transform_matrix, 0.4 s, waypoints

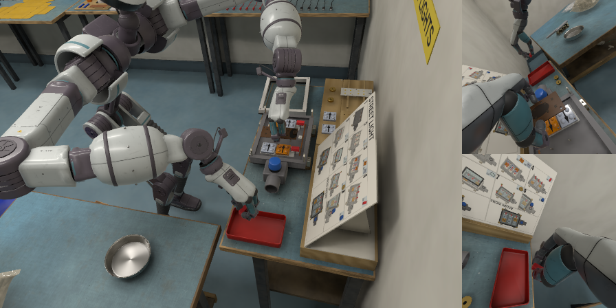R 714 -406 956, 0 1 -100, 95 -30 0, 8, tips 22 44 153, 34 72 155, 9 73 154. L 718 -58 949, 5 2 -100, -15 99 2, 28, tips 24 -25 134, 24 -91 135, 9 -55 84. Base. Camera 995 -906 1769, -35 61 -71, 91 39 -12
right matrix: 0.302 0.953 -0.002 0.714 0.953 -0.302 0.006 -0.406 0.005 -0.004 -1.000 0.956; gripper: 0.008; thumb: 0.022 0.044 0.153; index: 0.034 0.072 0.155; middle: 0.009 0.073 0.154
left matrix: -0.987 -0.151 0.052 0.718 -0.150 0.988 0.023 -0.058 -0.055 0.015 -0.998 0.949; gripper: 0.028; thumb: 0.024 -0.025 0.134; index: 0.024 -0.091 0.135; middle: 0.009 -0.055 0.084
base: 0.000 0.000 0.000

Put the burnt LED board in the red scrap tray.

right matrix: 0.474 0.880 -0.003 0.689 0.880 -0.474 -0.005 -0.508 -0.006 -0.001 -1.000 0.974; gripper: 0.000; thumb: 0.027 0.070 0.143; index: 0.031 0.057 0.149; middle: 0.008 0.061 0.149
left matrix: -0.983 -0.152 0.098 0.728 -0.147 0.988 0.055 -0.175 -0.105 0.039 -0.994 0.949; gripper: 0.025; thumb: 0.024 -0.027 0.134; index: 0.025 -0.089 0.135
base: 0.000 0.000 0.001
